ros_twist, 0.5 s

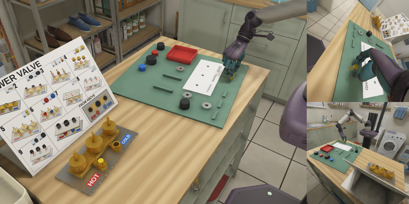R 425 -198 909, 0 0 -100, 17 99 0, 29, tips 15 25 124, 24 68 125, 6 69 125, -10 41 66, -21 39 59. Base. Camera 117 830 1577, 45 -62 -64, -81 -59 0

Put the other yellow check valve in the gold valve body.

twist: {linear: {x: 0.001, y: 0.000, z: -0.003}, angular: {x: 0.00, y: 0.00, z: 0.00}}
gripper: {position: 0.018}
thumb: {thumb_x: 0.000, thumb_y: 0.015, thumb_z: 0.000}
index: {index_x: 0.000, index_y: -0.013, index_z: 0.000}
middle: {middle_x: -0.002, middle_y: -0.012, middle_z: 0.000}
ring: {ring_x: 0.000, ring_y: 0.000, ring_z: 0.000}
little: {little_x: 0.000, little_y: 0.000, little_z: 0.000}
cmd_vel: {linear: {x: 0.000, y: 0.000}, angular: {z: 0.000}}
